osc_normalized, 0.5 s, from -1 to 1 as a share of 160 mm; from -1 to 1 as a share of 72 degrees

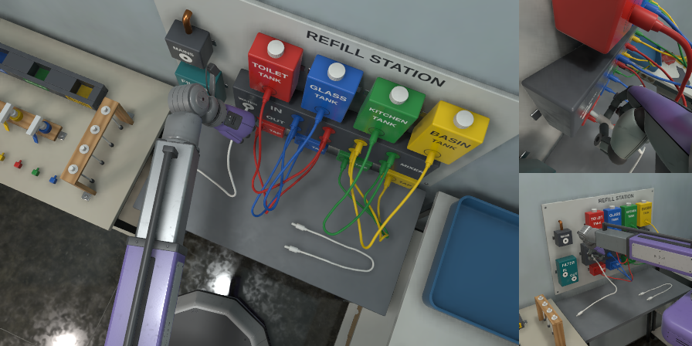R 761 -30 994, 31 12 -94, -13 -98 -17, 0, tips 19 36 104, 21 59 104, 7 32 70, -8 28 63, -17 31 56. Base. Camera 377 -174 2017, 25 6 -97, 23 -97 -1

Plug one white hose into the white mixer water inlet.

[0.071, -0.017, -0.001, 0.006, 0.061, 0.035, 1.00, 0.000, 0.000, 0.000, 0.000, 0.000, 0.000, 0.000, 0.000, 0.000, 0.000, 0.000, 0.000, 0.000, 0.000, 0.000, 0.000, 0.000, 0.000]
